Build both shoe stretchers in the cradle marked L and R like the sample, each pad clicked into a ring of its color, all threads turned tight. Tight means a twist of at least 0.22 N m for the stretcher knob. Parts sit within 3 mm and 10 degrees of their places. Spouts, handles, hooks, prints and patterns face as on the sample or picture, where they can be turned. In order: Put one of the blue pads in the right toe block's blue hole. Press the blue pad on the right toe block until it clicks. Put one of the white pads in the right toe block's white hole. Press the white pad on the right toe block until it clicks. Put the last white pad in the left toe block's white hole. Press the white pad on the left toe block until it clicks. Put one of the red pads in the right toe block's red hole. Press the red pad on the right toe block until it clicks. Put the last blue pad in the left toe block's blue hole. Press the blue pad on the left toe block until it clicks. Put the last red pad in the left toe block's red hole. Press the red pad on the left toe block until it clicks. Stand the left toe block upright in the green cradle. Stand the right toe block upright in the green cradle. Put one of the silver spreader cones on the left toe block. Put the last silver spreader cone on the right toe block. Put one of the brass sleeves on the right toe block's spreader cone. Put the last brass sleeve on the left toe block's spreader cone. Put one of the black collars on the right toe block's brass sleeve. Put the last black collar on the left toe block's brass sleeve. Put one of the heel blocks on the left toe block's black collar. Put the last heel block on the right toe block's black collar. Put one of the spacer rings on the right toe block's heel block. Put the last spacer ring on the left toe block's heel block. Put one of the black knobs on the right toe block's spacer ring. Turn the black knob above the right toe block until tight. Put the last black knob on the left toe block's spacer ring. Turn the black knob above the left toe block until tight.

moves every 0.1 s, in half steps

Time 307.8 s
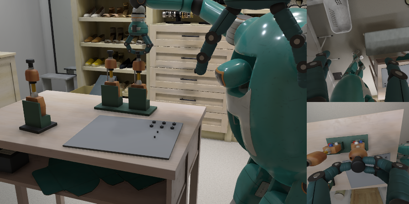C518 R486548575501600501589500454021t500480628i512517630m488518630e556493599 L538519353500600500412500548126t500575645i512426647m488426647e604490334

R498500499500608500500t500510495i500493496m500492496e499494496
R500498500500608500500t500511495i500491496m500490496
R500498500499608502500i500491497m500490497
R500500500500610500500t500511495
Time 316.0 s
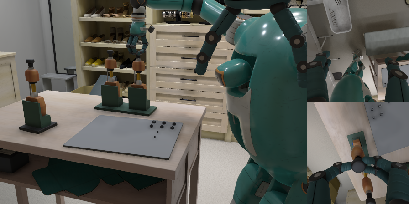C518 R487548575500600501438501421020t500481629i512517630m488518630e557493599 L538519353500600500412500548126t500575645i512426647m488426647e604490334

R500500500500608500500
R500500500500608500500
R500500500498610499500
R500500500498610499500
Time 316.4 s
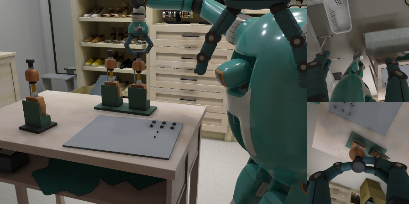C518 R487548575501600501402501482020t500481629i512517630m488518630e557492599 L538519353500600500412500548126t500575645i512426647m488426647e604490334

R499500502500608500500e502496499
R500500500500608500500
R500500500500608500500
R500500500500608500500
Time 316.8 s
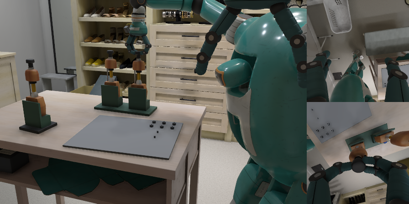C518 R487548575501600501426500568020t500481629i512517630m488518630e557492598 L538519353500600500412500548126t500575645i512426647m488426647e604490334

R500500500500610500500
R500500500500610500500
R500500500500608500500e501494496
R500500500500608500500
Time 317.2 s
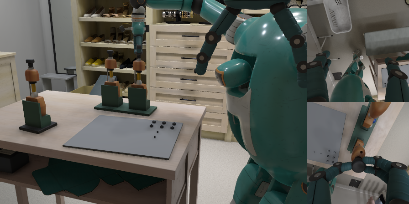C518 R487548575501600501500499600020t500481629i512517630m488518630e557491598 L538519353500600500412500548126t500575645i512426647m488426647e604490334

R500500500500608500500
R500500500500608500500
R500500500500602500500
R500500500500562500500
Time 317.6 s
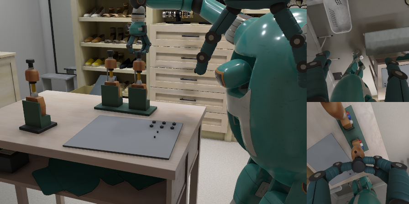C518 R487548575501600501572498569020t500481629i512517630m488518630e557491598 L538519353500600500412500548126t500575645i512426647m488426647e604491334

R500500500499522502500
hold
hold
R500500500500496500500t500507497i500493497m500492497
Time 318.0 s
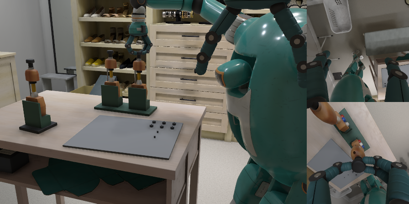C518 R487548575500600501578499562020t500481629i512517630m488518630e557491598 L538519353500600500412500548126t500575645i512426647m488426647e604491334

Rt500503499i500498499m500497499
Rt500499500i500501500m500501500
R500500500500490500500t500498500i500502500m500502500
R500500500500454500500t500497500i500503500m500503500
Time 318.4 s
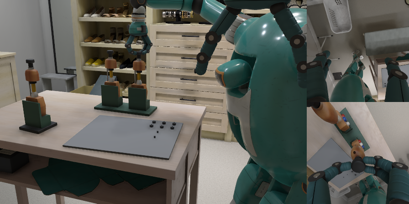C518 R486548575500600501576499566023t500479629i512519630m488520631e557491598 L538519353500600500412500548126t500575645i512426647m488426647e604491334

R500500500500418500500t500496500i500504500m500504500e499496498
R500500500500400500500t500496500i500505500m500505500
R500500500500392500500m500503500
R500502500500390500500
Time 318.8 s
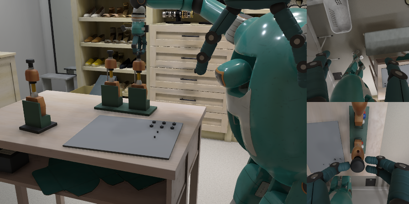C518 R487548575500600501515499599032t500475629i512523630m488524631e557491598 L538519353500600500412500548126t500575645i512426647m488426647e604490334

R500500500500392500500
R500500500502392501500
R500500500502392501500
R500500500500392500500e501496498
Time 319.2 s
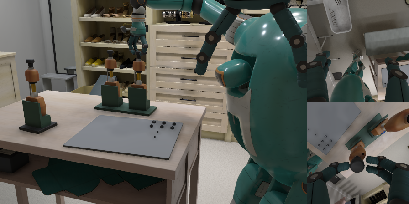C518 R486548575500600501437499578033t500474629i512524630m488525631e557492599 L538519353500600500412500548126t500575645i512426647m488426647e604490334

R500500500500392500500
R500498500500392500500
R500502500500390500500
R500500500500390500500
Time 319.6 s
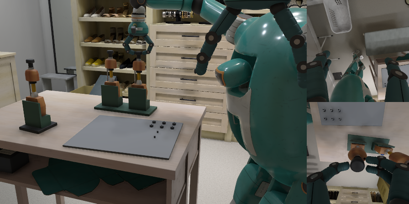C518 R486548575501600501400500506033t500474629i512524630m488525631e557492599 L538519353500600500412500548126t500575645i512426647m488426647e604490334

R500500500502392501500
R500500500502392501500
R500500500500392500500e501498498
R499500502500392500500
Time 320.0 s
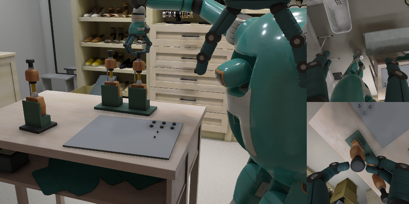C518 R487548575500600501428501431033t500474629i512524630m488525631e557492599 L538519353500600500412500548126t500575645i512426647m488426647e604490334

R500500500500392500500
R500500500500392500500
R500500500500392500500
R500500500502392501500e501496498
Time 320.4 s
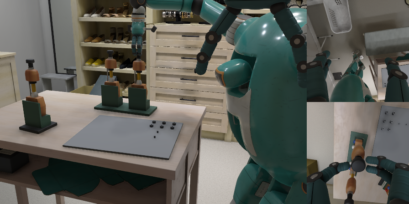C518 R486548575501600501501501400033t500474629i512524630m488525631e557493599 L538519353500600500412500548126t500575645i512426647m488426647e604490334

R500500500502390501500
R500498500500390500500
R500502500500392500500
R500500500500392500500
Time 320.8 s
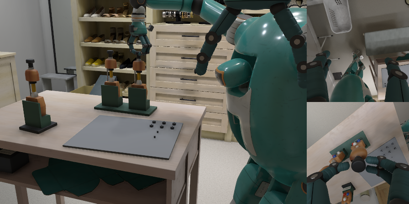C518 R486548575501600501575500434033t500474629i512524630m488525631e557493599 L538519353500600500412500548126t500575645i512426647m488426647e604490334

R500500500502392501500
R500500500502392501500e502498499
R500500500500398500500
R500500500500436500500
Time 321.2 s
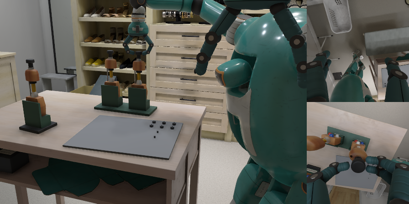C518 R486548575501600501600499499033t500474629i512524630m488525631e557493599 L538519353500600500412500548126t500575645i512426647m488426647e604490334

R500500500500478500500
R500500500
hold
Rt500506500i500496500m500496500
R500500500500504500500i500495500m500495500
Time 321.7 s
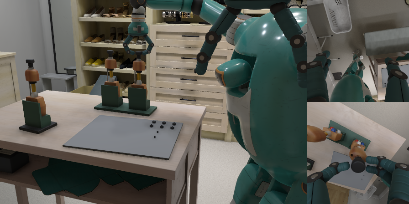C518 R486548575501600501598499517033t500474629i512524630m488525631e557493599 L538519353500600500412500548126t500575645i512426647m488426647e604490334

R502500501m500495500
R502500501500502500500t500503500i500495500m500495500
R500500500500508500500t500499499i500499499m500498499
R500500500500544500500t500504497i500496498m500495497
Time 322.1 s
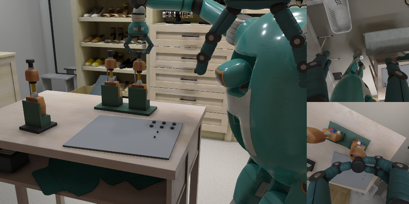C518 R487548575501600501599499513023t500479629i512519630m488520631e557493599 L538519353500600500412500548126t500575645i512426647m488426647e604490334

R500500500500584500500t500509494i500493496m500492495
R500500500500602500500t500511495i500492497m500491496
R500500500500606500500t500512495i500491497m500490496
R500498500500608500500e501494496
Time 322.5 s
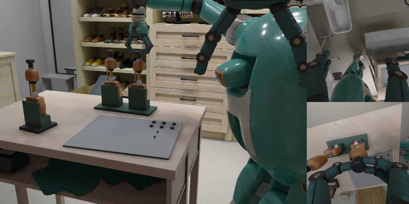C518 R487548575501600501584500446020t500481628i512517629m488518630e557493599 L538519353500600500412500548126t500575645i512426647m488426647e604490334

R500498500500610500500m500490496
R500500500500610500500i500491496
R500500500500608500500
R500500500500608500500
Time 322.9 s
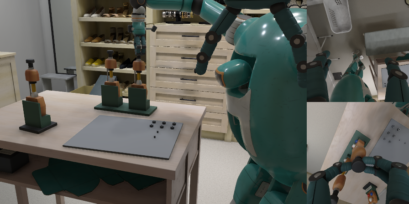C518 R487548575501600502517501401020t500481628i512517630m488518630e557493599 L538519353500600500412500548126t500575645i512426647m488426647e604491334

R500500500500608500500
R500500500499610502500
R500500500499610502500e504494499
R500500500498608499500
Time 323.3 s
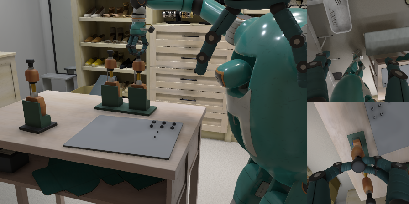C518 R487548575500600501438501421020t500481628i512517630m488518630e557492599 L538519353500600500412500548126t500575645i512426647m488426647e604490334

R500500500498608499500
R500500500500608500500
R500500500500610500500
R500500500500610500500
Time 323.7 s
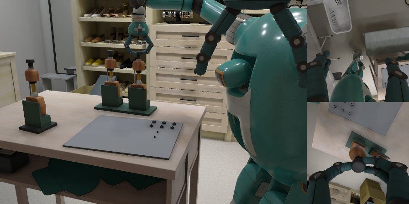C518 R487548575500600501402501481020t500481628i512517630m488518630e557492599 L538519353500600500412500548126t500575645i512426647m488426647e604490334

R500500500500608500500e502496499
R500500500500608500500
R500500500498608499500
R500500500498610499500
